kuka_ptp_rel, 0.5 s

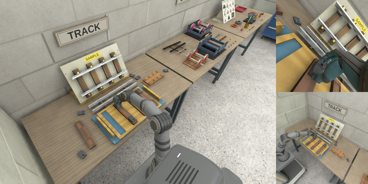R joints 39 26 27 90 -1 30 -18, 581 -117 54, 1 0 -100, 100 1 1, 43, tips 13 10 104, 17 66 105, 3 66 105. Torso joints 419. Base. Camera -5 290 969, 46 -49 -74, -69 -72 4

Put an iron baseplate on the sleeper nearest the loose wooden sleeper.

PTP_REL {A1 0.95, A2 0.45, A3 0.74, A4 1.65, A5 0.72, A6 -2.18, A7 -1.47}
GRIP(27.8)
SET_thumb({thumb_x -1.3, thumb_y 0.5, thumb_z -0.3})
